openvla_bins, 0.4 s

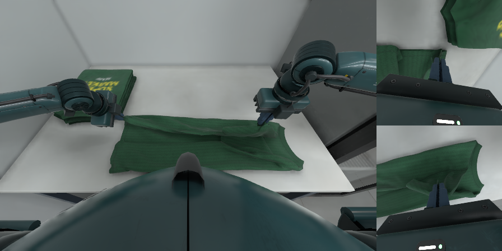R 239 -17 450, 1 49 87, 100 4 -4, 4. L -267 -34 547, 3 19 98, 1 -98 19, 3. Base. Head 0 52. Camera 1279, 0 -62 -79

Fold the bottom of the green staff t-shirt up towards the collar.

129 81 130 146 129 127 0 128 112 129 116 127 129 6 128 128 128 128 128
